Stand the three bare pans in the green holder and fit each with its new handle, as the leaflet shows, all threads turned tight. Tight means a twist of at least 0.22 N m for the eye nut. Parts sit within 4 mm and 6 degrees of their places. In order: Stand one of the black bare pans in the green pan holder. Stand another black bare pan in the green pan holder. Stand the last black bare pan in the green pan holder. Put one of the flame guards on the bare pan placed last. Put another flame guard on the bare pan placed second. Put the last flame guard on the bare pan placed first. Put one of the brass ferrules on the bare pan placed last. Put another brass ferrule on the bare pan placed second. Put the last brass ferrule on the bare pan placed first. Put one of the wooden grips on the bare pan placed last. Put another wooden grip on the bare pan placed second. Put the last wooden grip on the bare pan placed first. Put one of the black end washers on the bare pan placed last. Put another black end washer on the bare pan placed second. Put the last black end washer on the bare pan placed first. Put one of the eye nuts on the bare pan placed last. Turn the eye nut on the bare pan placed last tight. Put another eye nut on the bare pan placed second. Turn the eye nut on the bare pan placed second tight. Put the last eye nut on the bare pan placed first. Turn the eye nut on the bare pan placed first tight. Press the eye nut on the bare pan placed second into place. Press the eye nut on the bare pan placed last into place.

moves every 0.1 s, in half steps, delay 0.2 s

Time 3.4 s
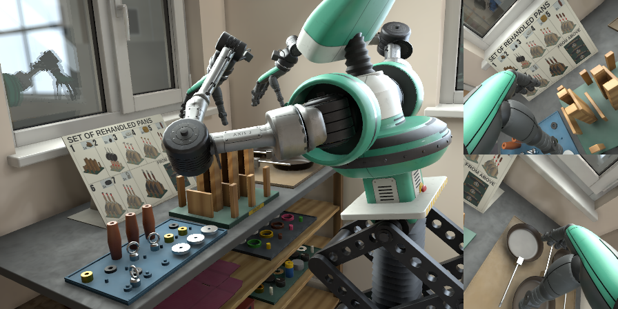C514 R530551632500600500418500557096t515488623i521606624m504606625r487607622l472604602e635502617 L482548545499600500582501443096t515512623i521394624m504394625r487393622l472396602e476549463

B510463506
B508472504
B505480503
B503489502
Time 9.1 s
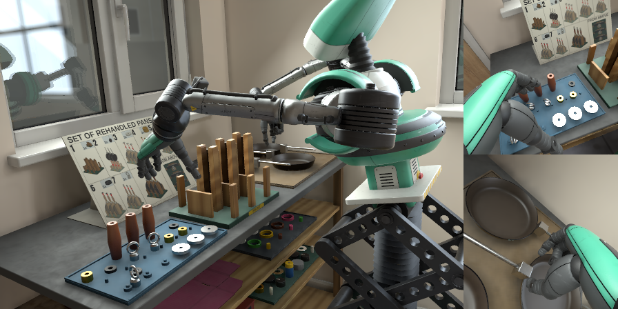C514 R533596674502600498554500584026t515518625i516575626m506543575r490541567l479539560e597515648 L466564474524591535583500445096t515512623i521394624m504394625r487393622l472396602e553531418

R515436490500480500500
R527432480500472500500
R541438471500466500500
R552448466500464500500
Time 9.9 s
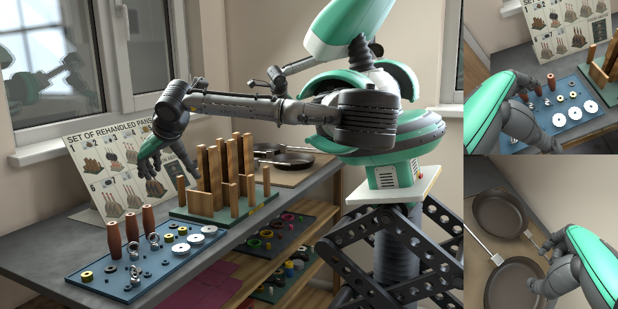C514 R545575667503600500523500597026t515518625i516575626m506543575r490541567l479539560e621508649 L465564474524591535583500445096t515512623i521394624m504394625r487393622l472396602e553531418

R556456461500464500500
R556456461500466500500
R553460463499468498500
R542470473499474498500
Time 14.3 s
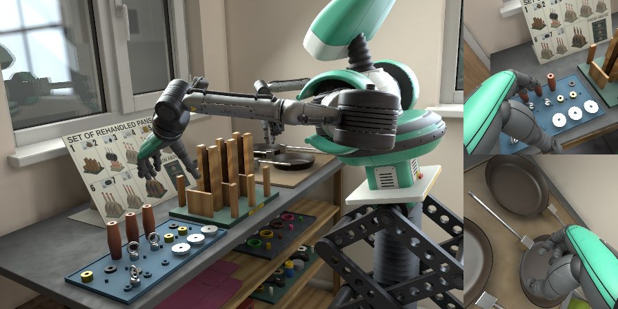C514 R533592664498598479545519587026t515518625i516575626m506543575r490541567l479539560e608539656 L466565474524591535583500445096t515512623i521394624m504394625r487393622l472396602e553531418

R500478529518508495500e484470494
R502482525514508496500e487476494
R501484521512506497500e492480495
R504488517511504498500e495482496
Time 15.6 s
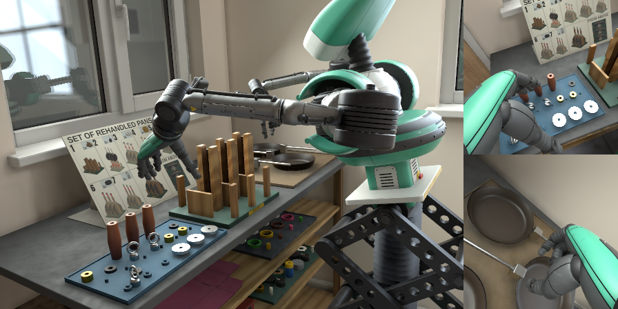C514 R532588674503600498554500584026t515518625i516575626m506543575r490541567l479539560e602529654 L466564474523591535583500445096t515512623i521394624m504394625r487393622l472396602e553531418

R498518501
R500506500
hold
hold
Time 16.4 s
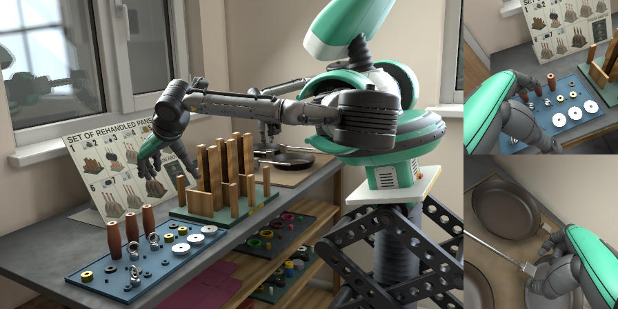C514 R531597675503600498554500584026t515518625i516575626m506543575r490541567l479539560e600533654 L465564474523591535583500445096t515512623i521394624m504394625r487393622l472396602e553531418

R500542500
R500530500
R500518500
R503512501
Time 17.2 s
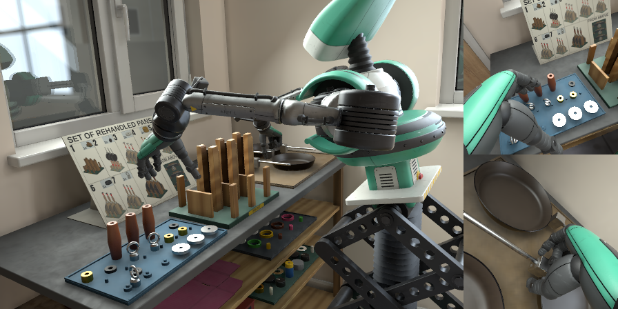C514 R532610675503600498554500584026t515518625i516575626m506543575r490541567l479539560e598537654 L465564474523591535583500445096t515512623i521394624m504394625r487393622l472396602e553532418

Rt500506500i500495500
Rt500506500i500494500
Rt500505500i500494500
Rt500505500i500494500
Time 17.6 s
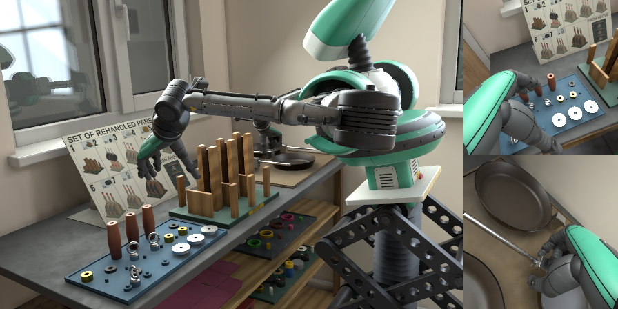C514 R532610675503600498554500584019t515523625i515571626m506543574r490541567l479539560e598537654 L465564474524591535583500445096t515512623i521394624m504394625r487393622l472396602e553532418

Rt500505500i500494500
Rt499505500i500494500
Rt500501499i500497499
Rt501512496i502488496m500500498r500500498l500500499
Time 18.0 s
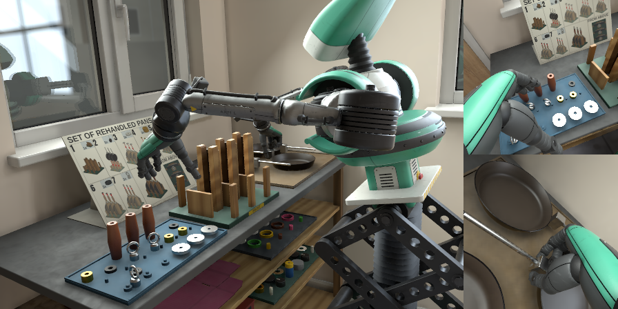C514 R532610675503600498554500584010t515529625i515565626m506543574r490541567l479539560e598537654 L465564474524591535583500445096t515512623i521394624m504394625r487393622l472396602e553532418

Rt502523492i504478491m500500497r500500497l500500497
Rt503530488i505471487m500500497r500500497l501500497
Rm500500497r500500497
Rm500500497r500500497l501501498
Rm500500497r500500497l501500498
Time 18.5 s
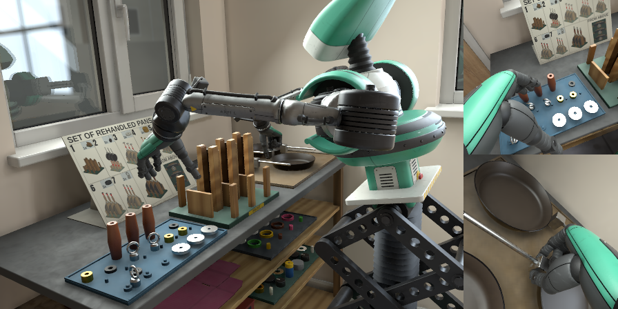C514 R532610675503600498554500584007t515531624i516562625m506543572r490540564l479539557e598537654 L465564474524591535583500445096t515512623i521394624m504394625r487393622l472396602e553532418

Rm500500497r500500497l500500498
Rm500500497r500500497l500500498
hold
Rm500500497r500501497l500501498
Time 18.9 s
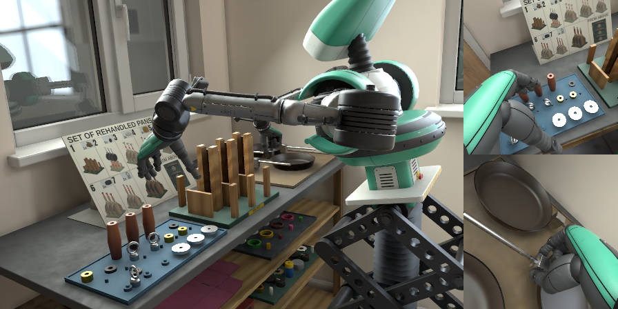C514 R532610675503600498554500584006t516532624i517562625m506543568r490540561l479540555e598537654 L465564474524591535583500445096t515512623i521394624m504394625r487393622l472396602e553532418

hold
R501498502
Rt503529488m500501498r500501499l500501499
hold
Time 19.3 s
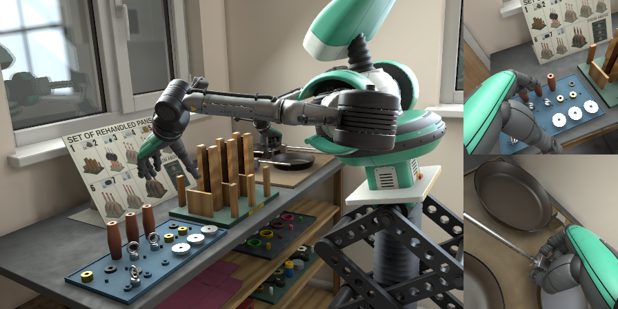C514 R532610675503600498554500584006t516532624i517562625m506544564r490541557l478541552e598537654 L465564474524591535583500445096t515512623i521394624m504394625r487393622l472396602e553532418

R500498500
Rm500501500r499501499
R499494498
R499488498500498500500
R498478494501496502500
R497468492502494503500
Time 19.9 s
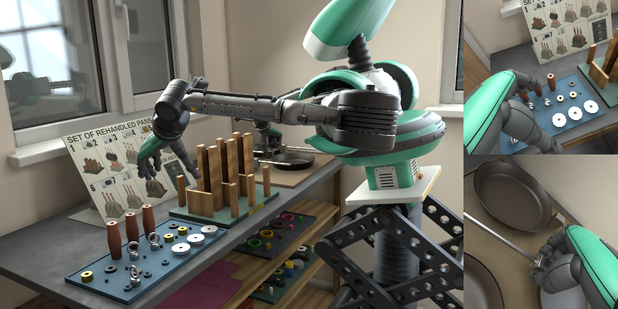C514 R532609675503600498554500584007t516532624i517562625m506545563r490542556l478542551e598537654 L465564474524591535583500445096t515512623i521394624m504394625r487393622l472396602e553532418

R496458491502492506500
R495452489503490508500
R497448488505488508500e521478503
R496446486505486511500e525474503
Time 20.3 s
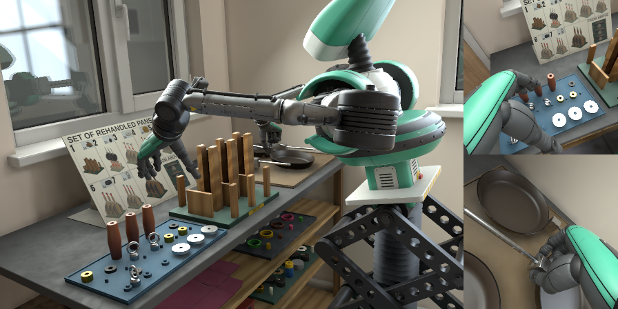C514 R531603674500600500550500586007t516532624i517562625m506545563r490542556l478542551e601535654 L465564474524591535583500445096t515512623i521394624m504394625r487393622l472396602e553532418

R496444486505486516500
R496444483508482519500
R500446486509480521500
R501446487508478523500
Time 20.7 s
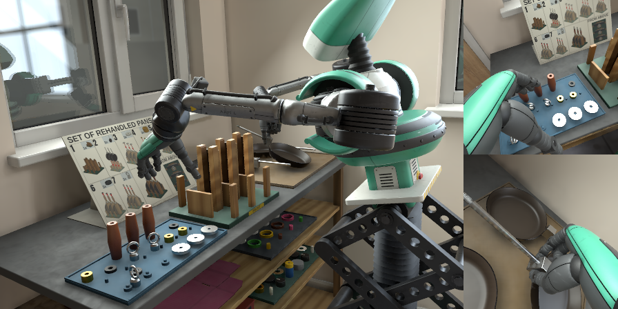C514 R530592671492600503542500591007t516532624i517562625m506545563r490542556l478542551e607530655 L465564474524591535583500445096t515512623i521394624m504394625r487393622l472396602e553531418

R501452490506476527500
R501456490507476529500t504529488
R505462492504476528500
R506468494504476528500
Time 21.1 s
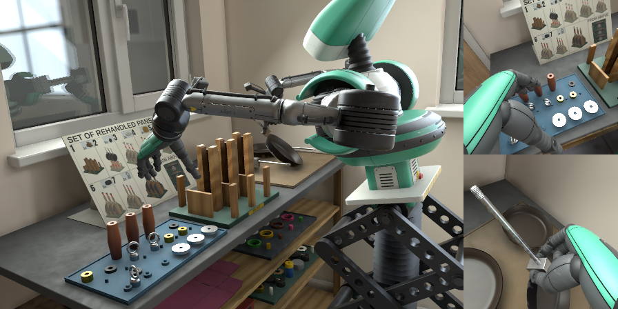C514 R529581669473596507527500596007t516532624i517562625m506545563r490542556l478542551e619530656 L465565474524591535583500445096t515512623i521394624m504394625r487393622l472396602e553531418

R505470497502474529500
R505472497501472528500
R504472499500472526500
R506472501497472525500
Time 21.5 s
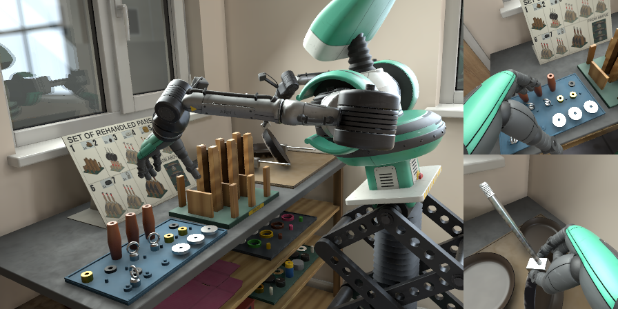C514 R529574668453588504509501600007t516532624i517562625m506545563r490542556l478542551e634533655 L465564474524591535583500445096t515512623i521394624m504394625r487393622l472396602e553531418

R504466502497472525500
R504462502495470525500t505529488
R504460502494470523500
R503458505494470523500
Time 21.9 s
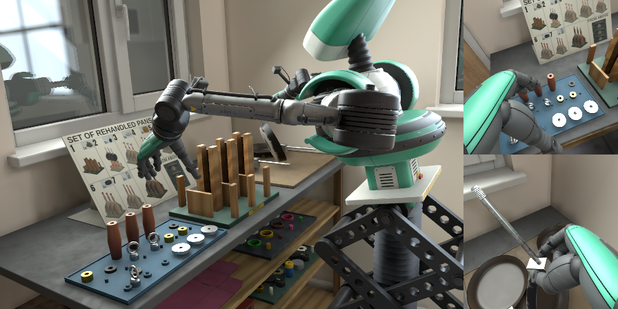C514 R529568667437578492489501599007t516532624i517562625m506545563r490542556l478542551e647538651 L465564474524591535583500445096t515512623i521394624m504394625r487393622l472396602e553531418

R502458503494470523500
R501458502491470523500
R496454493490470521500
R487448480492472517500
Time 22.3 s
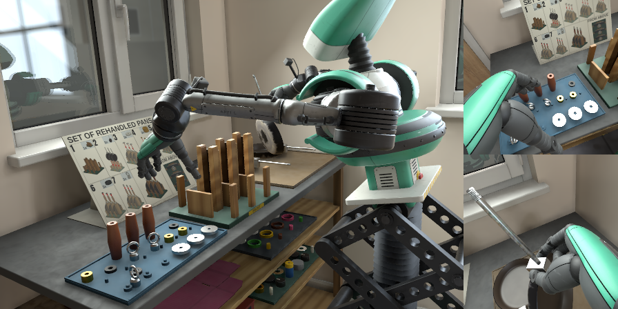C514 R529559667429566474467501594007t516532624i517562625m506545563r490542556l478542551e655541647 L465564474524591535583500445096t515512623i521394624m504394625r487393622l472396602e553531418

R479446461493472514500
R472448442493470512500t506529488
R466448434492470510500
R463450429492470510500
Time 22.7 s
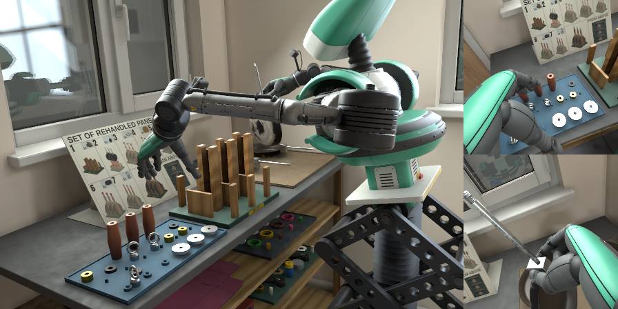C514 R527549662429554455447501585007t516532624i517562625m506545563r490542556l478542551e656541646 L465564474523591535583500445096t515512623i521394624m504394625r487393622l472396602e553531418

R464450426492472510500
R464452426493472507500e456476517
R464452426495472503500e453468516 Le498496501
R464452426497474502500e449466514
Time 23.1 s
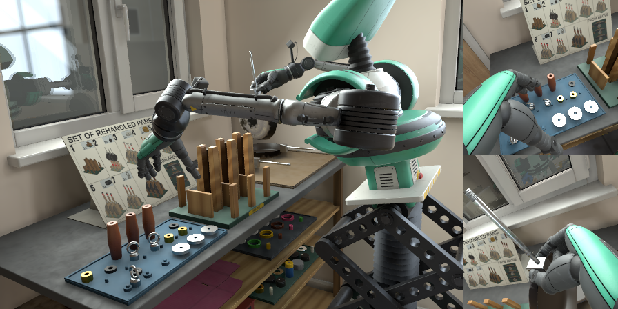C514 R519538647437547438430500572007t517532624i517562625m506545563r490542556l478542551e649537650 L465564474524591535583500445096t515512623i521394624m504394625r487393622l472396602e553531418

R464452426497480502500e450468511
R463452424498486501500
R463454421500492500500
R465458418
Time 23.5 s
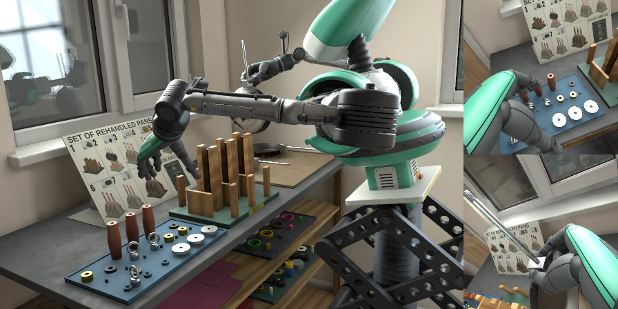C514 R512528631449544426418501558007t517532624i517562625m506545563r490542556l478542551e639531653 L465565474524591535583500445096t515512623i521394624m504394625r487393622l472396602e553531418

R464460416
R464466416499500503500e452452493
R463470414e449448488
R463474414e449446483
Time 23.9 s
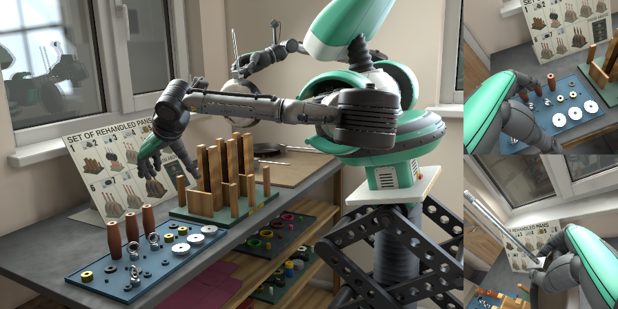C514 R504520614452544424416501554007t517532624i517562625m506545563r490542556l478542551e628523654 L465564474523591535583500445096t515512623i521394624m504394625r487393622l472396602e553531418

R463482414
R462482412
R462488412
R462490412e439448461
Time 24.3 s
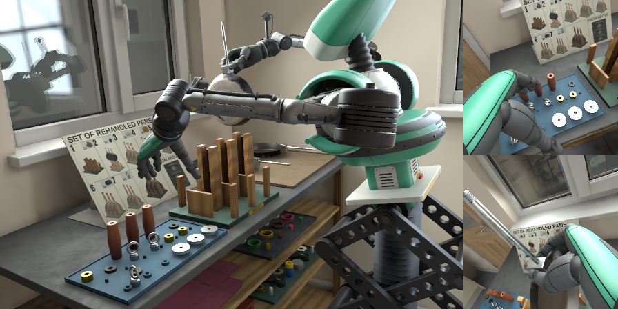C514 R495514596451544424416500554007t517532624i517562625m506545563r490542556l478542551e617511651 L465565474524591535583500445096t515512623i521394624m504394625r487393622l472396602e553531418

R462494412e441450457
R461496411e437458455
R462498412e436466453
R464496416e440472451
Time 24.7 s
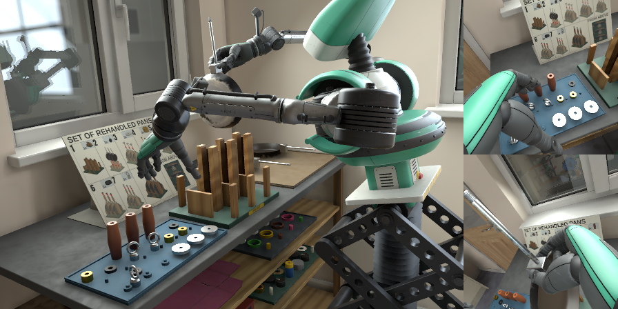C514 R487513577451544424416500554007t517532624i517562625m506545563r490542556l478542551e604501643 L465565474524591535583500445096t515512623i521394624m504394625r487393622l472396602e553531418

R467496424e443478453
R470498431e450484456
R476496441t506529488e458488461
R480500451e465492465
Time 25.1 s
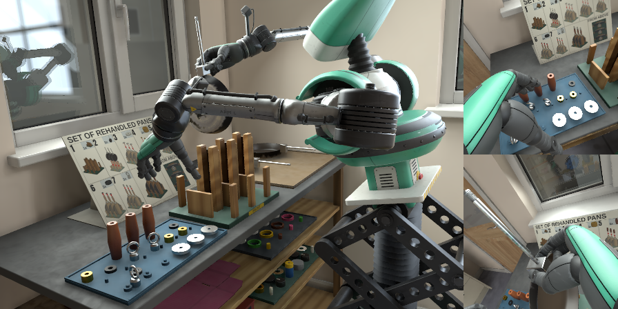C514 R478513559451544424416501554007t517532624i517562625m506545563r490542556l478542551e590495633 L465565474524591535583500445096t515512623i521394624m504394625r487393622l472396602e553531418

R484496460
R488498470
R490498478
R494496487
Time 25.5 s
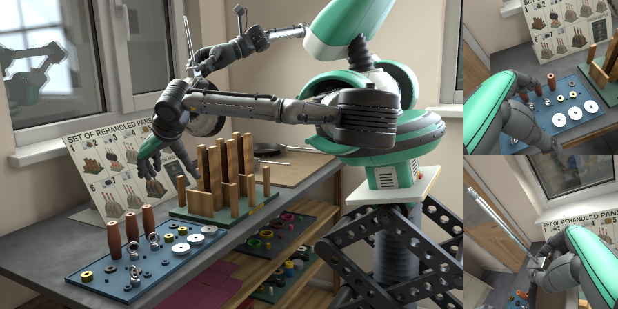C514 R473513548451544424416501555007t518531624i517562625m506545563r490542556l478542551e582493626 L465565474524591535583500445096t515512623i521394624m504394625r487393622l472396602e553531418

R497498492
R501498497
hold
hold
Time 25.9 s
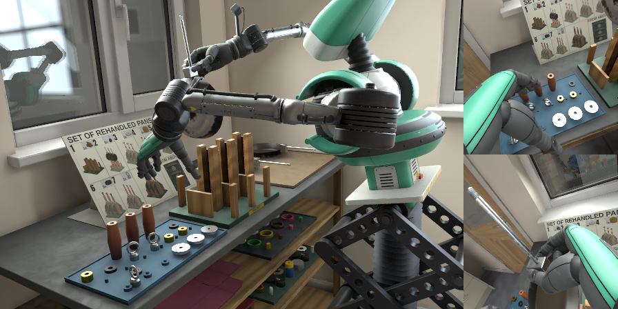C514 R472513545451543424416501555007t518531624i517562625m506545563r490542556l478542551e580493623 L465565474524591535583500445096t515512623i521394624m504394625r487393622l472396602e553531418

hold
R504506499501500502500
R507516496503502505500
R507534496503502505500e496504501
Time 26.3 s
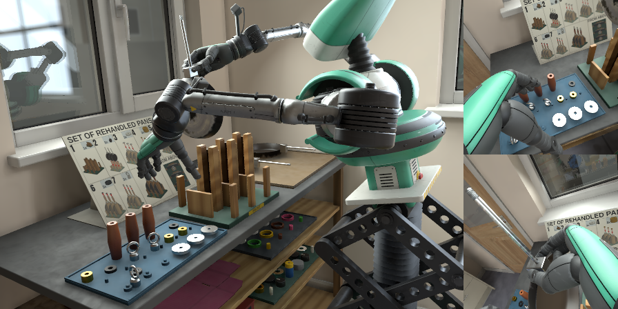C514 R472513545451543424416501555007t518531624i517562625m506545563r490542556l478542551e580493623 L465565474524591535583500445096t515512623i521394624m504394625r487393622l472396602e553531418

R507548496502502503500
R507556500503500501500
R507558507503500498500
R511558517508500495500e499510510
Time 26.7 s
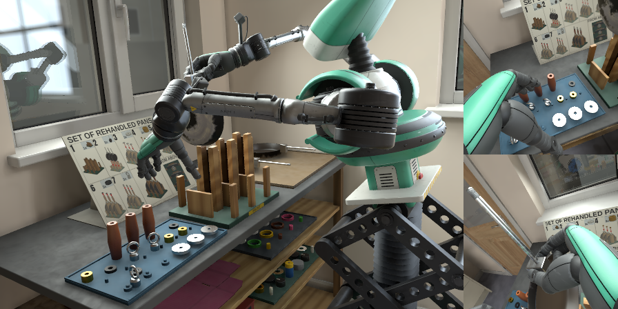C514 R473519544449544426417497556007t518531624i517562625m506545563r490542556l478542551e579494624 L465564474523591535583500445096t515512623i521394624m504394625r487393622l472396602e553531418

R517558522512500492500e507500507
R519554526515500490500e512496507
R518558524517500489500e508498505
R512562518517502489500e497500495
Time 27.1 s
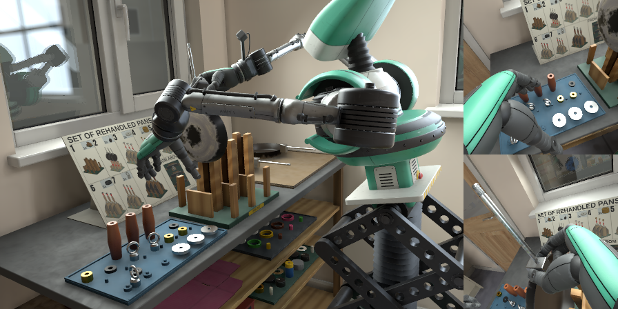C514 R475532547450549429417497556007t518531624i517562625m506545563r490542556l478542551e578497627 L465564474524591535583500445096t515512623i521394624m504394625r487393622l472396602e553531418

R505564508518502488500e487500487
R503566501520500487500e480496477
R502562499518500488500t503529488e479498475
R502550499515502490500e479508485
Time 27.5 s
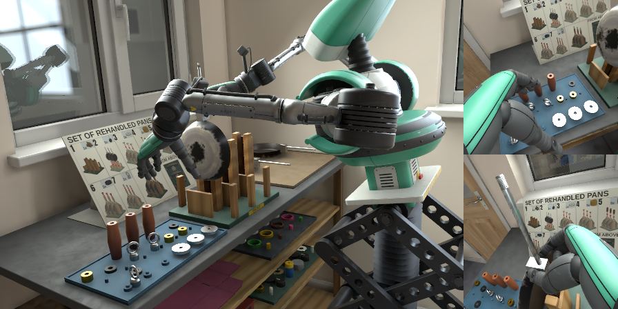C514 R477546551454561436417497556007t519531624i517562625m506545563r490542556l478542551e578498626 L465565474524591535583500445096t515512623i521394624m504394625r487393622l472396602e553531418

R500538500512502492500e477522498
R500518500
hold
hold
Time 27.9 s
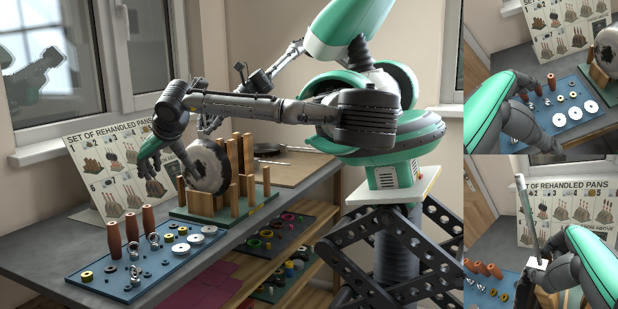C514 R477558551459571443417497556007t519531624i517562625m506545563r490542556l478542551e573500624 L465564474523591535583500445096t515512623i521394624m504394625r487393622l472396602e553531418

hold
R500498500503498501500
R502502499504498502500t502529488
R502506499502498503500
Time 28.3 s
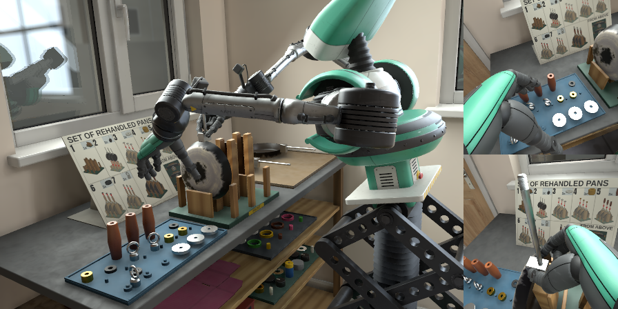C514 R477559551459572444417496556007t519531624i517562625m506545563r490542556l478542551e572501624 L465565474524591535583500445096t515512623i521394624m504394625r487393622l472396602e553531418

R503510501501498502500e495518510
R501510502501498502500e494522513
R501508502e493524512
R502508499
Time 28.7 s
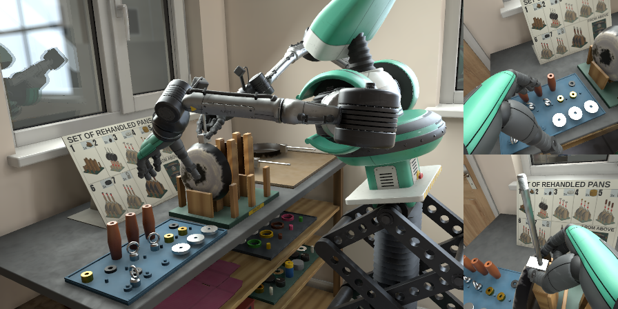C514 R477560550459572444416494554007t519531624i517562625m506545563r490542556l478542551e571502625 L465565474524591535583500445096t515512623i521394624m504394625r487393622l472396602e553531418

R502510499
R502508499
R503510501
R503508501
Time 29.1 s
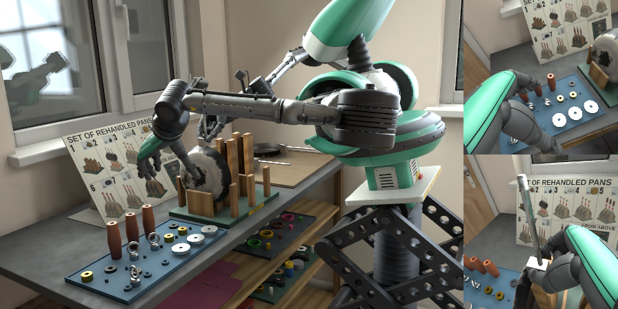C514 R477563550459572444416494554007t519531624i517562625m506545563r490542556l478542551e570506626 L465565474524591535583500445096t515512623i521394624m504394625r487393622l472396602e553531418

R501508502
R501506502t501528488
hold
hold
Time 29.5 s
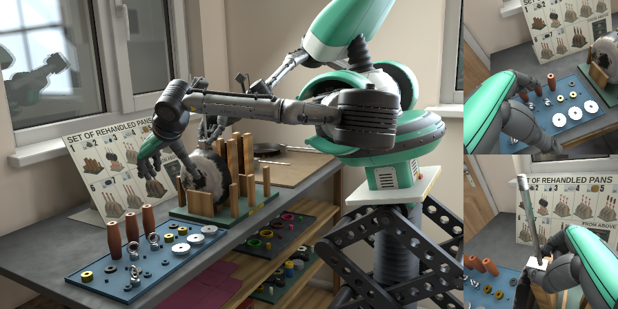C514 R477565551459572444416494554007t519531624i517562625m506545563r490542556l478542551e570508627 L465565474524591535583500445096t515512623i521394624m504394625r487393622l472396602e553531418

hold
R500500500t500515496i501485495
Rt500499500i500499500
Ri500501500
R502500499t500498500i501501500
Rt500498500i501501500
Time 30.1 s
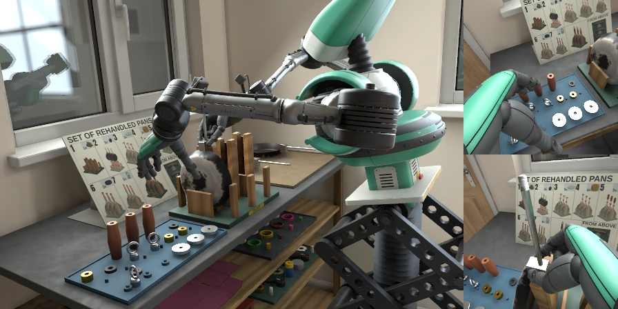C514 R477565551459572444416494554009t519530624i517564626m506545563r490542556l478542551e569508627 L465564474524591535583500445096t515512623i521394624m504394625r487393622l472396602e553531418

Rt499497500i500503500
Rt498493500i499507500m500499504r500500503l500499502
Rt497493500i498506500m500498507r500499504l501497503
Rt496493500m500498508r501497504l501498505
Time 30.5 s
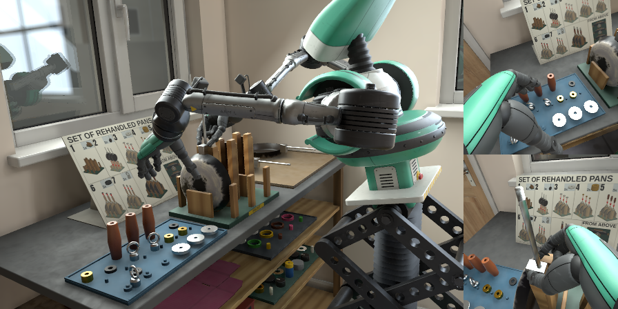C514 R477565550459572444416494554013t519528624i517566626m506545563r490542556l478542551e569508627 L465565474524591535583500445096t515512623i521394624m504394625r487393622l472396602e553531418

Rt496495500m500500506r500499505l500499503
Rt495495500m500500504r500499505l500500502
Rr500500504l500500502
Rt494496500m500500502
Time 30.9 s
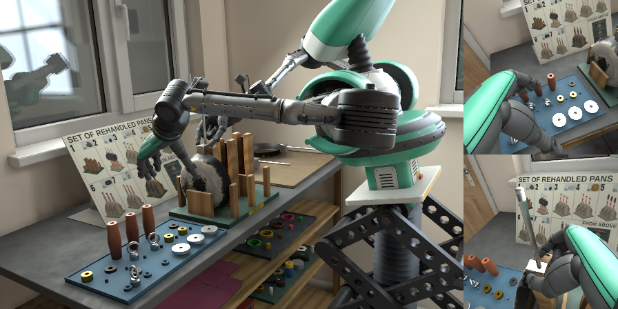C514 R477565550459572444416494554019t518523624i516571626m506543572r490540562l478539556e569508627 L465565474524591535583500445096t515512623i521394624m504394625r487393622l472396602e553531418

Rr500500502l501500502
Rt493496500r500500501l501500502
hold
Rt492496501
R506494506
R513484516
R520472535502496499500t493493500i499504500
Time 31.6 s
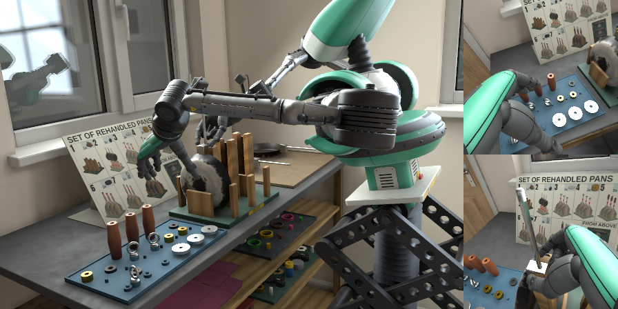C514 R477565550459572444416494554020t517522624i516571626m506543574r490540566l479539559e569508627 L465565474524591535583500445096t515512623i521394624m504394625r487393622l472396602e553531418

R530460557503492498500t498495499e562470536
R538462578508486495500t504499500e581462540
R544476590514478489500t505502500
R544492598517472486500t504503500
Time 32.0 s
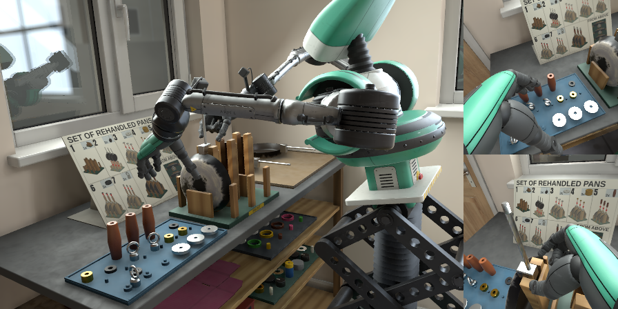C514 R481560557461573444415494552028t509516625i515574626m506543574r490540566l479539559e577504632 L465565474524591535583500445096t515512623i521394624m504394625r487393622l472396602e553531418

R543502599518468488500t502502500
R543510599520468490500
R543516599521468491500
R544522598523466492500
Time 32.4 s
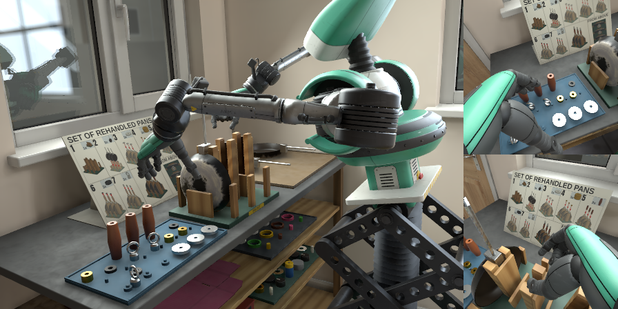C514 R492558577477582447406496535026t514518625i515575626m506543574r490540566l479539559e595501640 L466564474524591535583500445096t515512623i521394624m504394625r487393622l472396602e553531418

R543524596523466492500e548554538
R545524595524468494500e544544527
R544524593523468495500e543540522
R544526593524466496500e538540518
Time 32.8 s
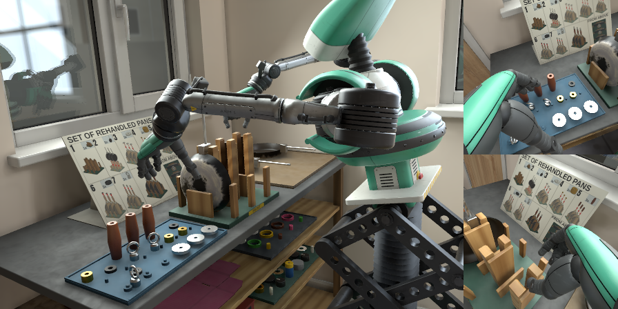C514 R502562597493590457401498512026t515519625i515575626m506543574r490540566l479539559e607512650 L465564474524591535583500445096t515512623i521394624m504394625r487393622l472396602e553531418

R544528593525466498500e538534514
R545528595525468498500e535530510
R545528595523468499500e534530509
R547526594524468501500e535526506
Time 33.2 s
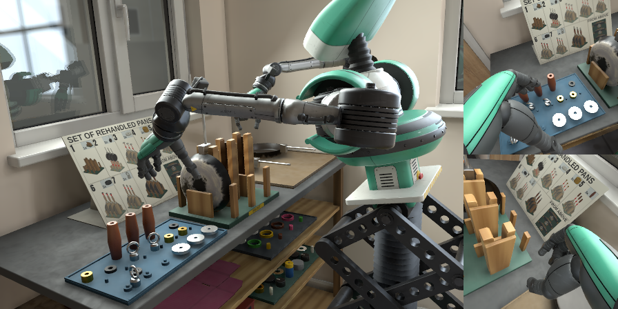C514 R512568618504596472401500488026t515519625i515575626m506543574r490540566l479539559e616520654 L465565474524591535583500445096t515512623i521394624m504394625r487393622l472396602e553531418

R546526592524468504500e535520503
R546528592522468505500
R547528594522468505500
R548528595518468505500
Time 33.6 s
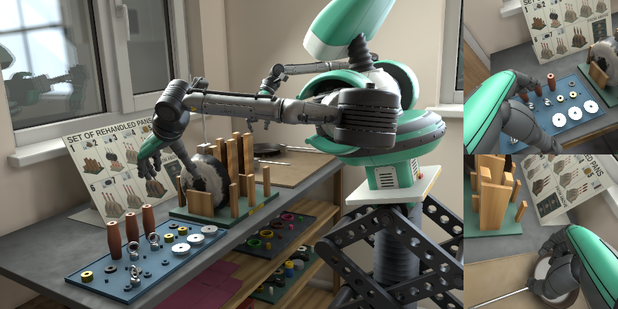C514 R522574638507599490406503466026t515519625i515575626m506543574r490540566l479539559e624526655 L465564474524591535583500445096t515512623i521394624m504394625r487393622l472396602e553531418

R549528597512468504500
R547528598506466501500
R547528598504466499500e492508503
R545528599502468499500e482506502
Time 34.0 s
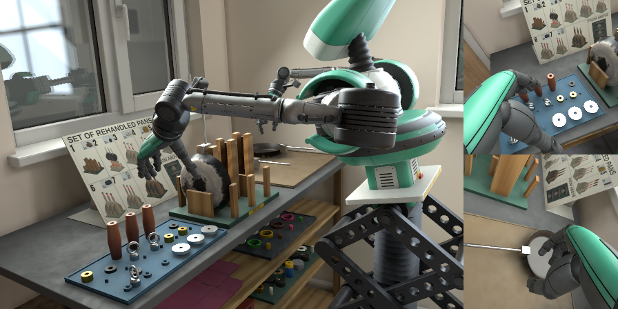C514 R532580659503600504416505446026t515519625i515575626m506543574r490540566l479539559e630531655 L465564474524591535583500445096t515512623i521394624m504394625r487393622l472396602e553531418

R545528599502468499500e469504504
R546528596502468499500e458508506
R545528595502468499500e447510503
R540530584502474499500e443516504
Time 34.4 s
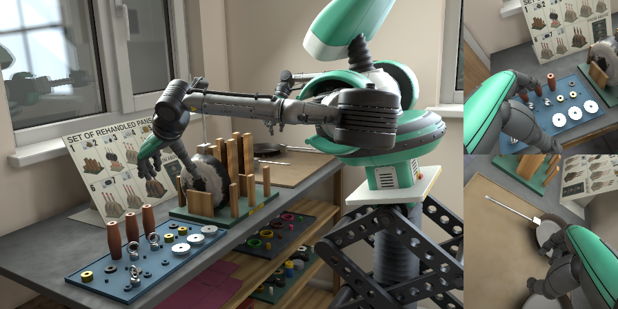C514 R542586679502600505431505428026t515519625i515575626m506543574r490540566l479539559e627533656 L465564474524591535583500445096t515512623i521394624m504394625r487393622l472396602e553531418

R530528564502484499500e448510501
R521528539502492499500
R509520518502496499500
R501514504
